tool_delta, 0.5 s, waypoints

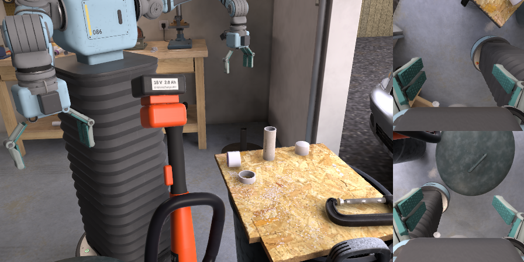R -290 291 566, 0 100 0, -73 0 -69, 120. L 151 311 1287, 0 100 0, -73 0 -69, 120. Camera 1333, -2 41 91, 100 4 0

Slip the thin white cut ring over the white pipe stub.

R500500616 L501500616500500500500
